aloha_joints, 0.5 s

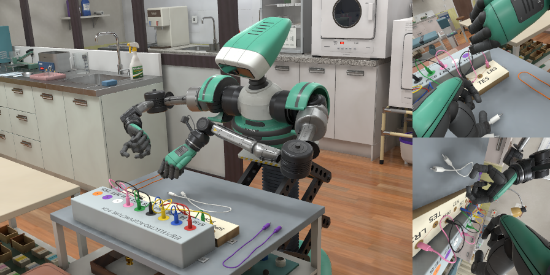R joints 79 78 -60 116 122 -30 -114, 598 -189 164, 87 23 -43, -26 97 -1, 12, tips 17 27 107, 18 66 107, 6 43 74, -10 40 66, -22 39 59. L joints 88 24 -75 115 44 -76 83, 493 -108 76, -7 -34 -94, -98 20 -1, 8, tips 18 -30 107, 18 -64 108, 6 -43 74, -10 -40 66, -21 -39 60. Torso joints 113. Base. Camera 1573 1043 676, -71 -64 -28, -66 75 -5
[1.542, 0.419, -1.310, 2.014, 0.767, -1.330, 1.442, 0.08, 0.018, -0.030, 0.107, 0.018, -0.064, 0.108, 0.006, -0.043, 0.074, -0.010, -0.040, 0.066, -0.021, -0.039, 0.060, 1.382, 1.368, -1.050, 2.025, 2.135, -0.526, -1.987, 0.13, 0.017, 0.027, 0.107, 0.018, 0.066, 0.107, 0.006, 0.043, 0.074, -0.010, 0.040, 0.066, -0.022, 0.039, 0.059, 0.113, 0.000, 0.000, 0.000]

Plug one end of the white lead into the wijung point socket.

[1.361, 0.443, -1.362, 2.058, 0.493, -1.230, 1.739, 0.09, 0.018, -0.031, 0.107, 0.018, -0.063, 0.108, 0.006, -0.043, 0.073, -0.010, -0.040, 0.066, -0.021, -0.039, 0.060, 1.381, 1.366, -1.051, 2.022, 2.135, -0.526, -1.988, 0.13, 0.017, 0.028, 0.107, 0.018, 0.067, 0.108, 0.006, 0.043, 0.074, -0.010, 0.040, 0.065, -0.021, 0.039, 0.059, 0.113, 0.000, 0.000, 0.000]
